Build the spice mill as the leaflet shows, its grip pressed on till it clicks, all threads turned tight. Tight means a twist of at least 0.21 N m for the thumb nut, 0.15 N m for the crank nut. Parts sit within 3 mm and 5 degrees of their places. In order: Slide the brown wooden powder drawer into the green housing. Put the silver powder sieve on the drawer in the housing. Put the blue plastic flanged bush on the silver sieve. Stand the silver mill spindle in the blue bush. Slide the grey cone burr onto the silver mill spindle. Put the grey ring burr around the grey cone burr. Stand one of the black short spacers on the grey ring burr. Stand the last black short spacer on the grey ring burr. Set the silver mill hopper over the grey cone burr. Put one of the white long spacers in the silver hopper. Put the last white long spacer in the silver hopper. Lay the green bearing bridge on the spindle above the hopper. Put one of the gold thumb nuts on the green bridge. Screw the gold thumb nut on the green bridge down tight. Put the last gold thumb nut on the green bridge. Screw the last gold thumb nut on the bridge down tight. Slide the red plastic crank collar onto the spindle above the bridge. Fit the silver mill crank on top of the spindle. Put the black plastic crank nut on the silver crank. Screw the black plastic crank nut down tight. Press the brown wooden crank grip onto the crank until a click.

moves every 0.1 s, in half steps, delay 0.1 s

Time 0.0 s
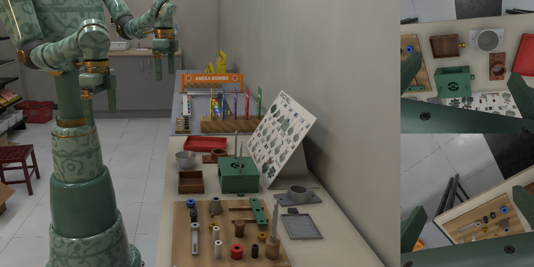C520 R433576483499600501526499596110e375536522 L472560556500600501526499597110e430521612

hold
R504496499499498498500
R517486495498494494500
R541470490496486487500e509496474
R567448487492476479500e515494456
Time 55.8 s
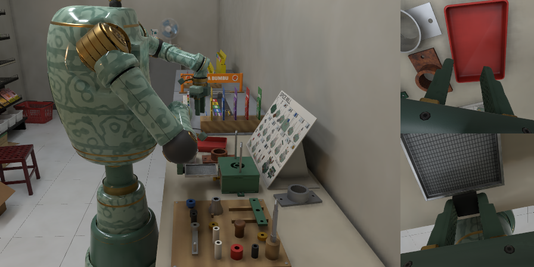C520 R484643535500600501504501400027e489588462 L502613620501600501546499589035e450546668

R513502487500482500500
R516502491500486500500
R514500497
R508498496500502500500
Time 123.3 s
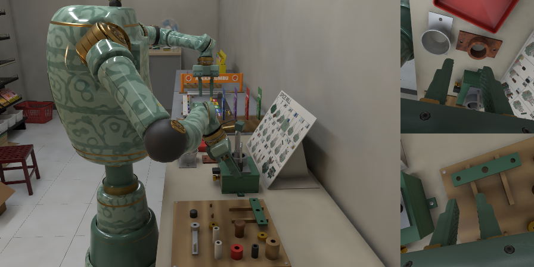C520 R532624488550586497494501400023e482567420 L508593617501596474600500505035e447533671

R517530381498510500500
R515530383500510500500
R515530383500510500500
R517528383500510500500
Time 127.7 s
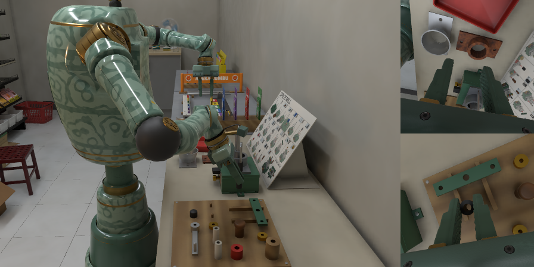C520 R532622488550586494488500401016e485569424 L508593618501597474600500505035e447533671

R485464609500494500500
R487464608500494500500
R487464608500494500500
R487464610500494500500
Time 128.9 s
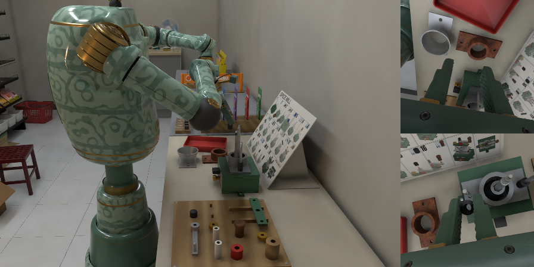C520 R533601552549587501503499400016e505571480 L508593618501597474600500505035e447533671

hold
hold
hold
hold
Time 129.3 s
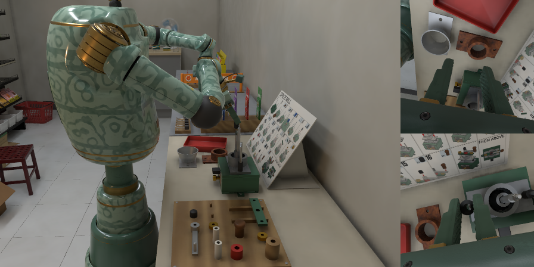C520 R537601552550586502503500400016e506570480 L508593618501597474600500505035e447533671

hold
R500500498
R500500496
hold
hold
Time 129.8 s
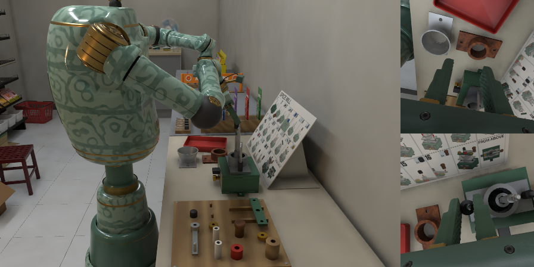C520 R537601552550587502504500400016e506570480 L508593618501597474600500505035e447533671

hold
R500506500
R500512500
R500514500
R500512500
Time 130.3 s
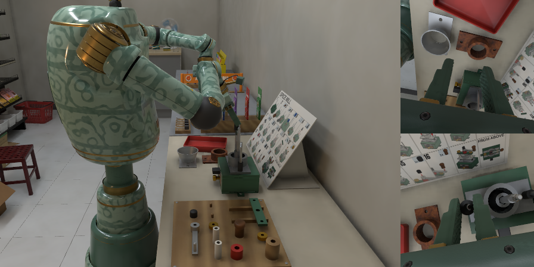C520 R537603552550586502503500400016e505570480 L508593618501597474600500505035e447533671

R498508500
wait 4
R500498500
hold
R500498500
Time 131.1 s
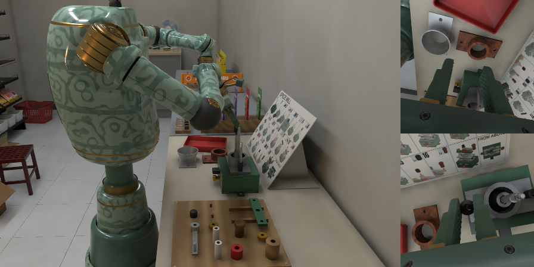C520 R537604552550587502503500400016e505571480 L508593618501597474600500505035e447533671

R500498500
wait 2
R500516500
R500530500
R498522500
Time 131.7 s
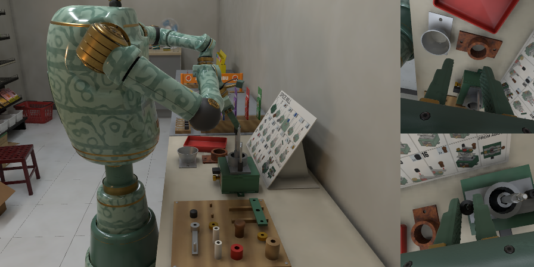C520 R537606552550587502503500400016e505571480 L508593618501597474600500505035e447533671

R498508500
hold
hold
R496502500
R494500500
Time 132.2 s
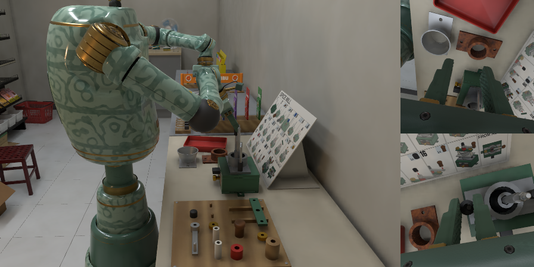C520 R537608552550586502503500400016e504572479 L508593618501597474600500505035e447533671

R496498498
R498498496
R500498496
R502498498
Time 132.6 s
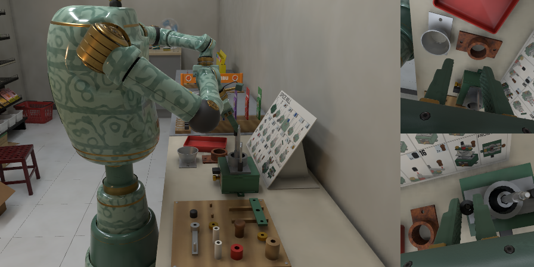C520 R537608552550586502504501400016e504572479 L508593618501597474600500505035e447533671

R504498500
R504498502
R502498504500500500500
R500498504
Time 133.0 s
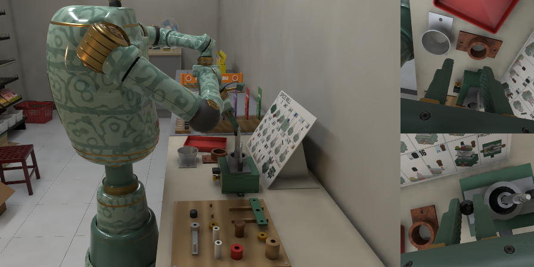C520 R537608552550587502504500400016e504572479 L508592617501597474600500505035e447533671

R498500504
R494500504
R494498502
R494500500
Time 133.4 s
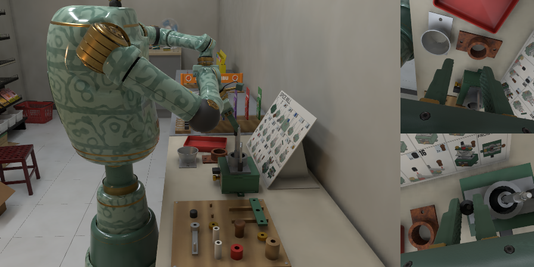C520 R537608552550586501503500400016e504572480 L508593617501597474600500505035e447533671

R496500498
R498502500
hold
hold
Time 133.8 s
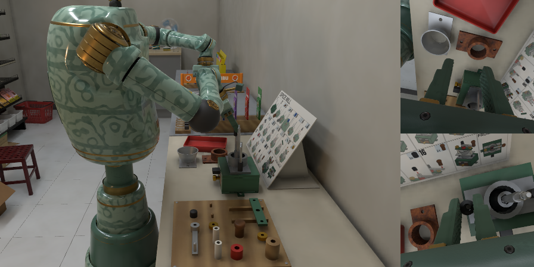C520 R537608552550587502503500400016e504572479 L508593618501597474600500505035e447533671

R498500500
hold
R498504500
R498522500
R498542500
R500552500
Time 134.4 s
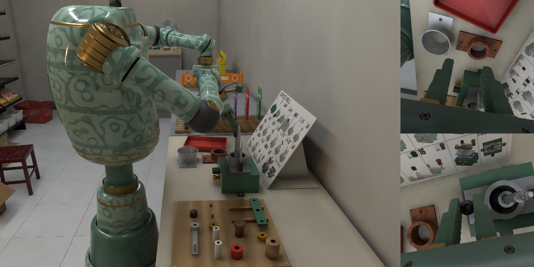C520 R537610552550587502504500400016e504573479 L508593618501597474600500505035e447533671

R500554500
R498556500
R500554500
R500544500
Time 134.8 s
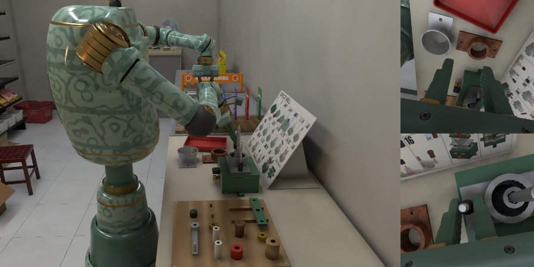C520 R537622552550587502504500400016e501576479 L508593618501597474600500505035e447533671

R498530500
R498514500
hold
hold
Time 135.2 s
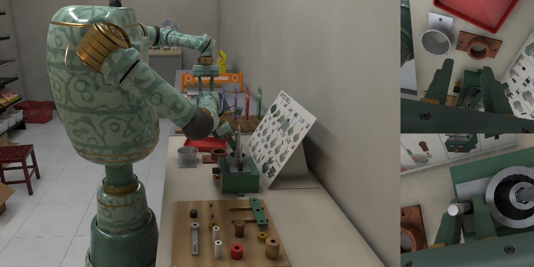C520 R537630552550586502504500400016e500577479 L508593618501597474600500505035e447533671

R500500500500500500510 L500498500502500500540
R500500500500500500507 L500498500502500500540
L500500498500500500540
L500500498500500500540
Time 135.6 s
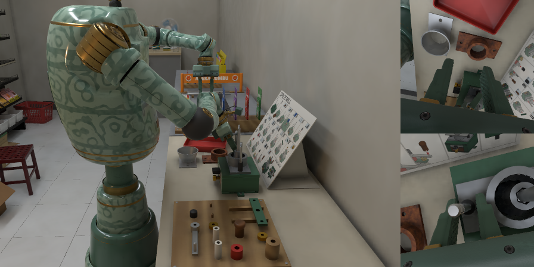C520 R537630552550587502504500400023e500577479 L508592618501597475600500505035e448533671

L498500500500500500540
L498498500500500500540
L500498500500500500538
hold
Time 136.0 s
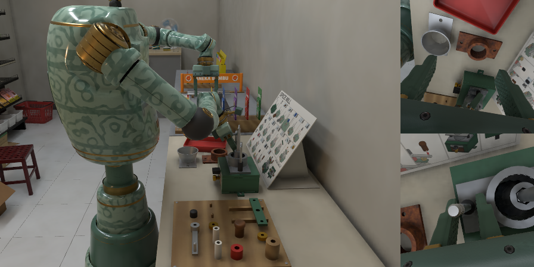C520 R537630552550587502504500400023e500577479 L508592618501597475600500505093e448533671

hold
L498500500
R496494498 L496504498502502500500
R484474499 L489520486510504498500
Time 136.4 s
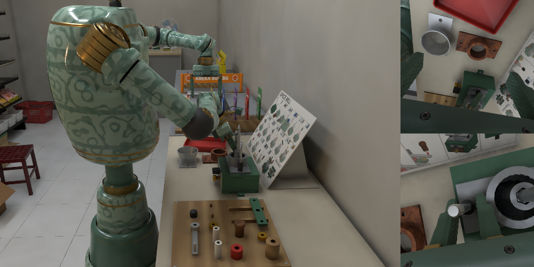C520 R537630552550587502504500400023e500577479 L508593618501597475600500505106e447533671

R470454497 L481540471520508497500
R452436488500500502500 L472562459530510497500
R443430472500502504500 L466574451538512498500
R453448434500504510500 L462578446542514498500
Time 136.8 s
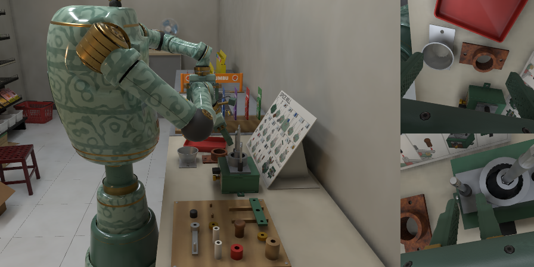C520 R529619550549587502504501400023e500578477 L504603611502600492600498499106e453538669

R468470401499504516500e488510415 L464578446542514496500
R479482383499506518500 L464576446542514496500
R479486379499506518500 L464574446542514496500
R481486381499506518500 L466572449542514496500
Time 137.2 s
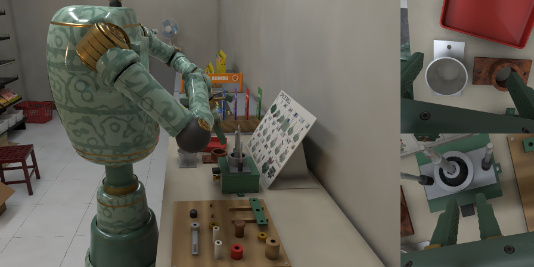C520 R522611526538592501500502400023e497578455 L495622598506596526599498486106e474560653

R481486381499508520500 L470568451540514496500
R481486379499508520500e465468390 L476554459532510495500
R481486379499506520500 L483538471522506497500
R479486381499506520500 L491518486512504499500
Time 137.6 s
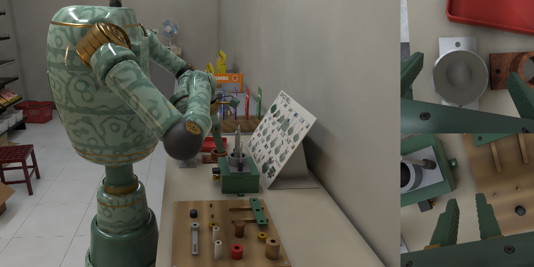C520 R518608500525597500495502400023e489571431 L490635588512587548597499477106e487571633

R479486381499506518500 L494504496
R479486381499506518500 L498500500
R479486381501506520500
R481484385501506520500
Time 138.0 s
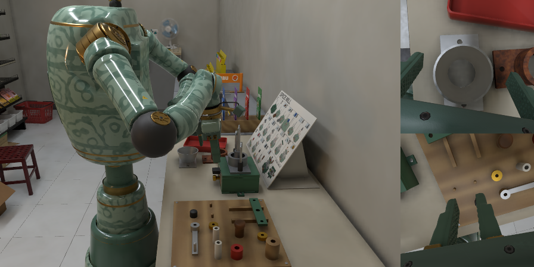C520 R514605474512599500490502400023e474558410 L490635588512586549597499477106e488572631

R483484391499506518500
R484488409499506514500
R489492433500504510500
R493494466500502506500
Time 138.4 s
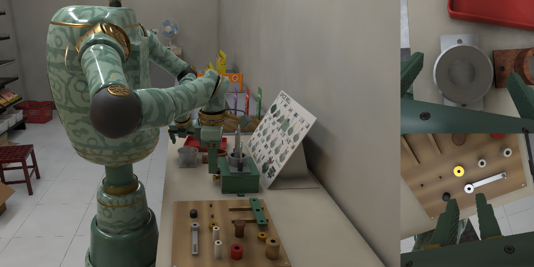C520 R511603456502600501487501401023e464546401 L489635588512586549597499477106e488572631

R498498490
hold
hold
hold
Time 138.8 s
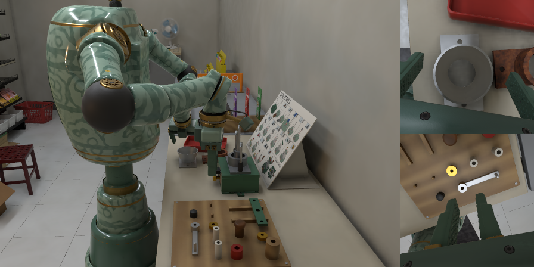C520 R511603453500600501486501401023e461543399 L490635588512586549597499477106e488572631

hold
hold
R498500500
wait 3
L498520500
L498540500
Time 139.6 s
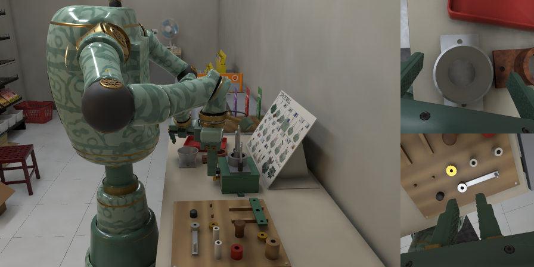C520 R510603453500600501486501401023e461543399 L490636588512586549597499477106e488572631

L500544500
L500536500498500500500
L500522500
hold
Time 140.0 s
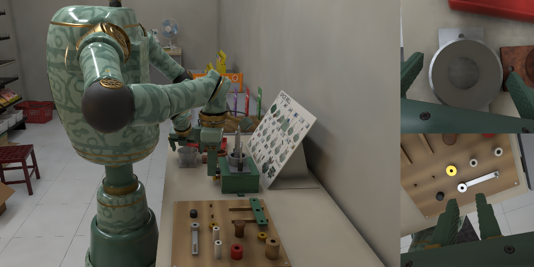C520 R510603453500600501486501401023e461543399 L489645588512586549597500477106e483577630

hold
hold
L498498500500500500460
L498498500500500500460
L500500500500500500460
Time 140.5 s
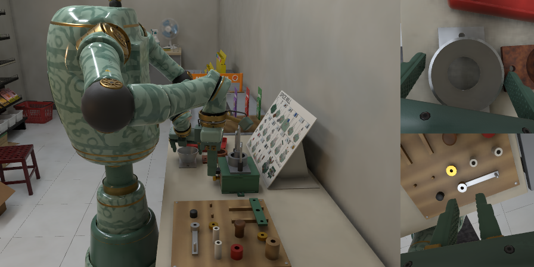C520 R510603453500600501486501401023e461543399 L489645588512587549597500477086e482577631

L500500500500500500490
L500486500500500500490
L500462500500500500490
L507442484e547460488
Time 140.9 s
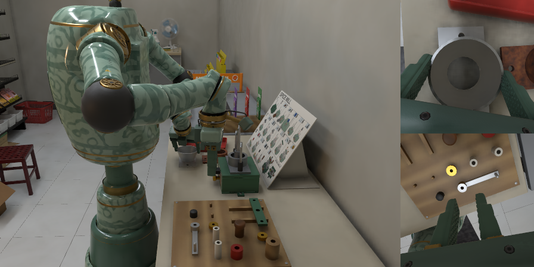C520 R510603453500600501486501401023e461543399 L489641588512587548597500477086e484575631

L518430461e584432456
R500500500 L528422443e597416430
L533420431502498500500
L533422427
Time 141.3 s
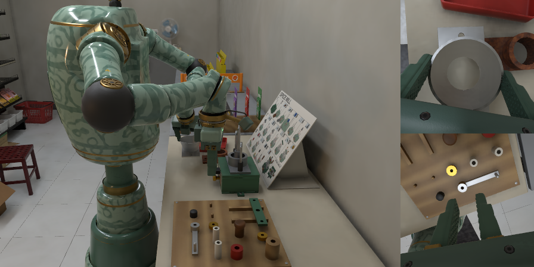C520 R511603453500600501486501401023e461543399 L495626577512587548597500477086e502560619

L535422425
L535424425
L533424425e531436429
L533424425
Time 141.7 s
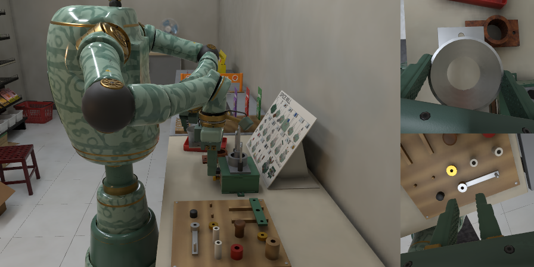C520 R510603453500600501486501401023e461543399 L502609560511587549597500477086e511545602

L533424425e517422427
L533424427e509422428
L533426429
L529436437498500498500
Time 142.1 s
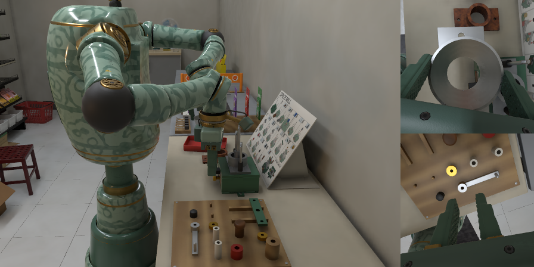C520 R510603453500600501486501401023e461543399 L510593544511586549597500477086e514529587

L522450451e494446454
L515468471e495462472
L507486488e497480486
Le498492496
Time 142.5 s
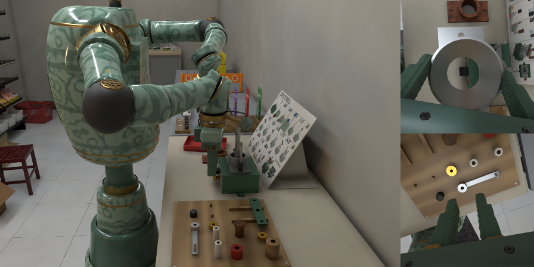C520 R510603453500600501486501401023e461543399 L513586537512587549597500477086e513521580

Re500506502
hold
hold
hold
